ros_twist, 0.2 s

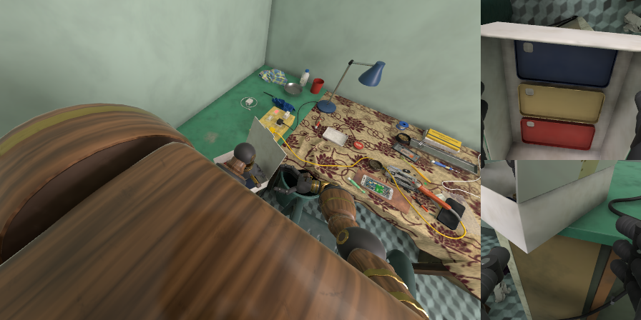R 499 107 770, -28 93 -21, 95 31 9, 98, tips 0 -59 145, 23 57 146, 0 57 147, -23 57 147. L 372 220 811, 7 -3 -100, -92 39 -7, 126, tips 0 81 142, 23 -79 144, 0 -79 143, -23 -80 144. Camera 104 43 1497, 41 33 -85, 63 -78 0

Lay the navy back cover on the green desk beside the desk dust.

right_twist: {linear: {x: 0.001, y: 0.001, z: -0.001}, angular: {x: 0.00, y: 0.00, z: 0.00}}
right_gripper: {position: 0.099}
right_thumb: {thumb_x: 0.000, thumb_y: 0.000, thumb_z: 0.000}
right_index: {index_x: 0.000, index_y: 0.000, index_z: 0.000}
right_middle: {middle_x: 0.000, middle_y: 0.000, middle_z: 0.000}
right_ring: {ring_x: 0.000, ring_y: 0.000, ring_z: 0.000}
left_twist: {linear: {x: 0.002, y: 0.004, z: -0.135}, angular: {x: 0.04, y: 0.08, z: 0.01}}
left_gripper: {position: 0.126}
left_thumb: {thumb_x: 0.000, thumb_y: 0.000, thumb_z: 0.000}
left_index: {index_x: 0.000, index_y: 0.000, index_z: 0.000}
left_middle: {middle_x: 0.000, middle_y: 0.000, middle_z: 0.000}
left_ring: {ring_x: 0.000, ring_y: 0.000, ring_z: 0.000}
